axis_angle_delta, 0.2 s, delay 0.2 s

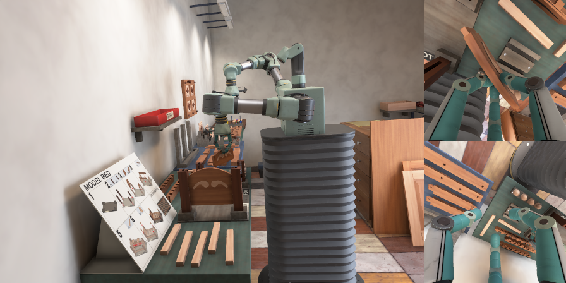R 363 -322 340, 0 0 -100, 0 100 0, 52, tips 0 -34 147, 29 17 147, -29 17 147. L 410 -60 158, 0 -2 -100, 86 -50 1, 7, tips 0 17 146, 6 -6 144, -7 -6 143. Base. Camera 239 1597 506, 13 -98 -17, -99 -12 -8

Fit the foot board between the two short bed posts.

right position: 0.0 0.0 0.0; rotation: -1.00 0.05 -0.05 0.1; gripper: 5.2; thumb: 0.0 0.0 0.0; index: 0.0 0.0 0.0; middle: 0.0 0.0 0.0
left position: 0.5 9.0 5.9; rotation: -0.02 -0.02 -1.00 33.2; gripper: 0.1; thumb: 0.0 -1.7 -0.9; index: -0.2 1.2 -0.4; middle: 0.2 1.1 -0.4
base: 0.0 0.0 0.0
